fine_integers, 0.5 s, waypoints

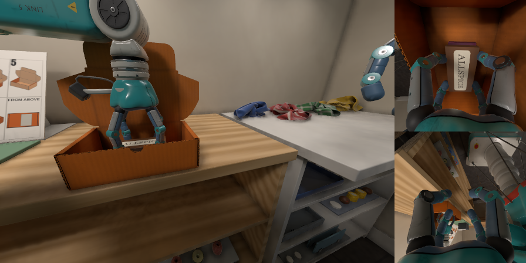R 327 -206 145, 0 43 -90, -71 64 30, 47, tips 0 -30 123, 30 0 123, 0 30 123, -30 0 123. L 422 150 44, 1 1 -100, 39 92 1, 74, tips 0 46 123, 39 0 123, 0 -41 123, -42 0 123. Base. Camera 172 8 161, 94 8 -33, 9 -100 0
32654,-20586,14496,-11178,26806,6075,4664,0,-2997,12287,3021,0,12318,0,3007,12323,-3002,0,12298,42178,15026,4351,6214,30754,125,7387,0,4600,12299,3862,0,12306,0,-4128,12305,-4238,0,12303,0,0,0

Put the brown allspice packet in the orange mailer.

32632,-20612,14506,-11179,26800,6087,4692,0,-2974,12281,2990,0,12310,0,3016,12318,-3010,0,12293,42254,15105,2553,6195,30686,92,6901,0,4558,12299,3765,0,12265,-50,-3971,12296,-4043,0,12302,-6,1,4
